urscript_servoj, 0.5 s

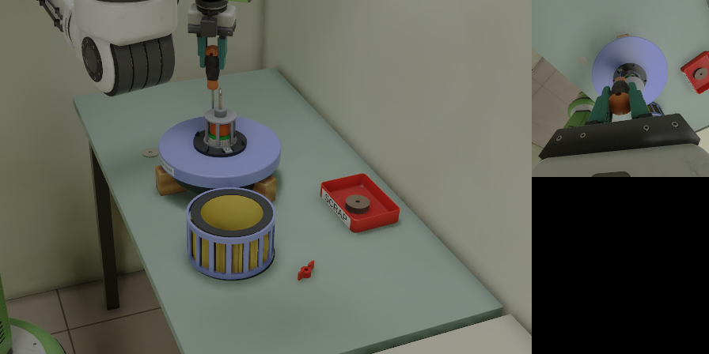R joints -139 90 94 86 -89 -83 136, 292 531 278, 0 5 -100, 99 12 0, 30. Torso joints 479. Base. Camera 760 -981 998, -18 82 -54, 97 24 3
servoj([-2.4243, 1.5749, 1.6459, 1.4934, -1.5472, -1.4553, 2.3821])
rq_move(172)
set_torso([0.479])
set_base([0.000, 0.000, 0.0000])

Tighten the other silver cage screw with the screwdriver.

servoj([-2.4113, 1.5748, 1.6373, 1.4876, -1.5299, -1.4899, 1.7772])
rq_move(197)
set_torso([0.482])
set_base([0.000, 0.000, -0.0001])
